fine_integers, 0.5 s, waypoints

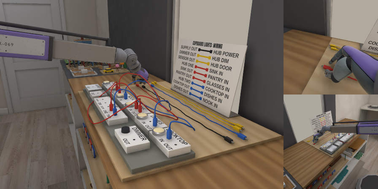R 900 150 880, 0 55 -83, 98 -18 -12, 6, tips 15 30 122, 15 66 123, 6 36 87, -9 31 78, -18 32 70. Base. Camera 224 -963 1212, 51 81 -30, 84 -54 -1
89977,14963,87984,-20545,-16571,-5013,648,1482,2962,12167,1536,6582,12254,618,3638,8658,-888,3123,7834,-1850,3222,7024,0,0,0

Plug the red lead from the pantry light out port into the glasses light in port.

90000,14989,86586,-20731,-16536,-5021,143,1482,3462,12167,1503,6525,12225,614,3638,8665,-897,3141,7734,-1790,3207,7092,16,30,-1
